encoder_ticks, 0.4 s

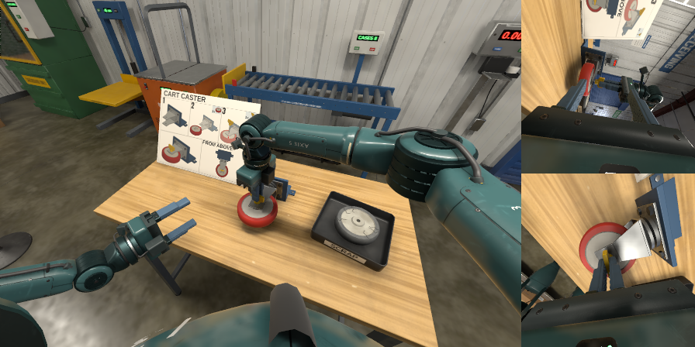R joints 86 -2 -98 62 -89 81 4, 503 61 113, 0 0 -100, 87 -49 0, 7. L joints 14 78 -63 117 66 34 -102, 411 229 125, 77 -64 -3, 3 -2 100, 75. Torso joints 466. Base. Head 6 42. Camera 112 9 551, 74 8 -67, 11 -99 0
3028,2027,932,2757,1030,2971,2092,7,2207,2935,1326,3377,2796,2430,893,75,466,0,0,2048,2118,2524

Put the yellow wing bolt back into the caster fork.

3026,2025,933,2751,1033,2972,2481,0,2207,2935,1326,3377,2796,2430,894,75,466,0,0,2048,2116,2524
